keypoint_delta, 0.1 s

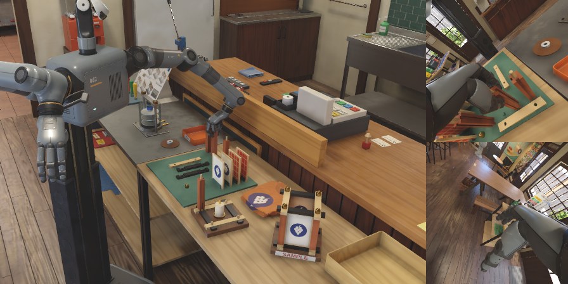R -394 594 1034, 0 100 0, 17 0 -99, 96, tips 17 -13 122, 29 106 123, 6 107 125, -18 107 121. L 25 1003 2109, -1 100 0, 89 0 46, 18, tips 17 -28 123, 25 -63 125, 6 -63 124, -13 -41 59. Base. Camera 1149, 1 45 89, 100 -2 0

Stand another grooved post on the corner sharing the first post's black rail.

R499500500 L500469498487500493513500506t502483495i499510497m500507497r500499499 B500500500
